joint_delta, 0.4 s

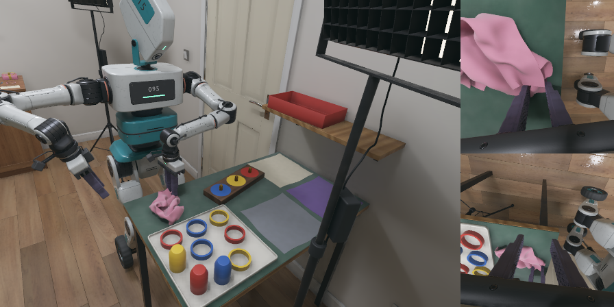R joints 98 75 -98 103 -68 79 116, 423 -314 147, 0 38 -93, -100 -1 0, 50. L joints 79 6 -97 91 79 -82 5, 391 -41 13, 0 0 -100, -99 -15 0, 29. Torso joints 336. Base. Camera 1251 -425 723, -69 55 -48, 59 80 8

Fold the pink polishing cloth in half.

R500499500499500500500500 L497501498499500502498480 B500500500
